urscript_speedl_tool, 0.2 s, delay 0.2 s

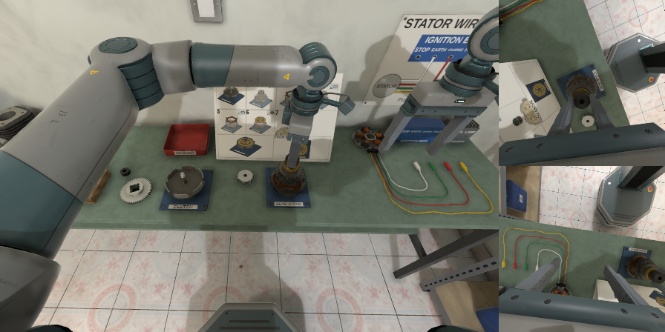R 393 382 374, 0 100 0, -100 0 2, 110. L 123 454 410, 0 100 -1, -28 -1 -96, 38. Base. Head 0 50. Camera 1363, 0 77 64, 100 0 0

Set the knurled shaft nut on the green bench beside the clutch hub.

speedl(in_tool([-0.010, 0.096, 0.014, 0.00, 0.00, 0.00]), a=5) # right
rq_move(36) # right
speedl(in_tool([-0.089, 0.049, -0.034, 0.01, -0.01, 0.32]), a=5) # left
rq_move(255) # left
set_base([0.000, 0.000, 0.00])
set_head([0.00, 0.00])
